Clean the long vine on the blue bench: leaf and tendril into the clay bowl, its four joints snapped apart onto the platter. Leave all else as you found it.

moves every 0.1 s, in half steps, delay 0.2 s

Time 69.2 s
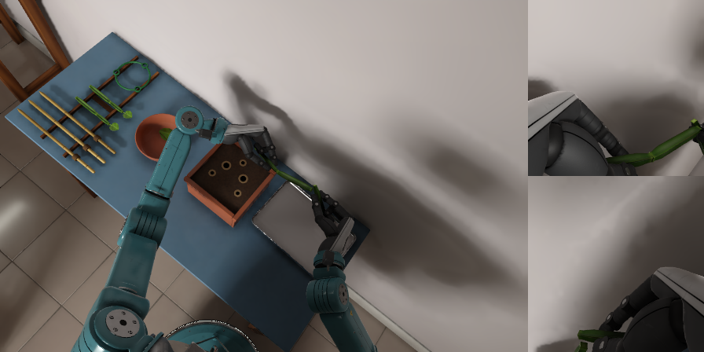C569 R561708316454516587588519543000t518534624i521552626m507545562e594733210 L534719340562530427422510438000t515466624i516447626m507455564e461727297

hold
R506502494 L502498498502502502500
R511506489 L506494496
R513520485496502496500 L512490495506502504500
R513540485490502491500 L518488493508502508500
R507566486485504485500e507508478 L525482489511504511500
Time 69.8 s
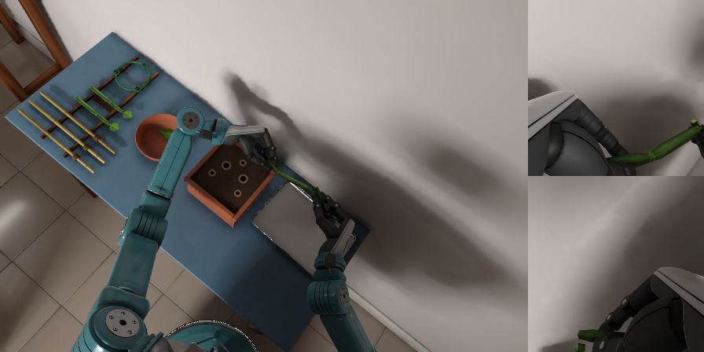C569 R563710314455516588589519542000t518534624i521552626m507545562e595734208 L536718340560532427421510439000t515466624i516447626m507455564e462727297

R501586490481504483500e499510482 L531480486513506513500
R494600494479504481500e489514485 L535476484515506515500
R490608495477506479500e482516491 L537476484515506515500t503485495m500500499
R488608497477506477500e478514499 L539472482517506515500
R488608497477506477500e474512501 L541472482517506517500
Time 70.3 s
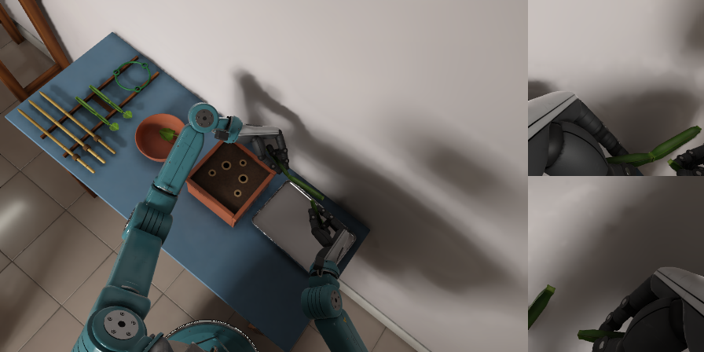C569 R563731312461535585592513537000t518534624i521552626m507545562e594737204 L543714337553546429418507443000t515466624i516447626m507455564e465722301

R490604497479504479500e472510503 L541472480517506517500
R490596499481504483500e474510505 L539474480517506517500
R494582500485504487500e476510505 L537476484517506515500
R496568500490502491500e480508501 L533478486515506513500
R498552498e486506497 L527482487511506511500
